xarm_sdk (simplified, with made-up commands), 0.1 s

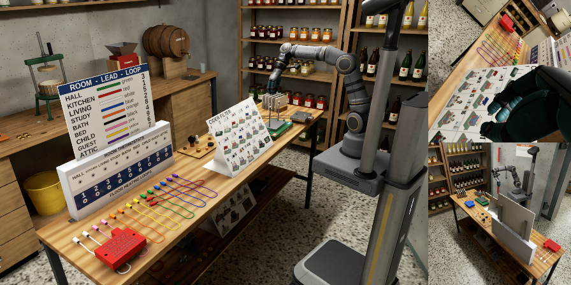R 467 124 335, 3 2 -100, -5 100 2, 11, tips 13 27 104, 18 51 105, 3 51 105. Base. Camera -528 1361 823, 69 -58 -44, -65 -75 -4
arm.set_servo_cartesian([466.7, 124.5, 334.9, 179.0, 1.7, -177.0])
arm.set_gripper_position(115)
arm.move_thumb(12.7, 27.5, 104.2)
arm.move_index(17.6, 51.0, 105.0)
arm.move_middle(3.3, 51.0, 105.2)
base.move(0.0, 0.0, 0.0)

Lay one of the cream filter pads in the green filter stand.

arm.set_servo_cartesian([466.2, 124.8, 335.1, 178.9, 1.7, -177.0])
arm.set_gripper_position(113)
arm.move_thumb(13.0, 27.9, 104.2)
arm.move_index(17.5, 51.2, 105.1)
arm.move_middle(3.3, 51.2, 105.3)
base.move(28.6, -53.5, 1.7)
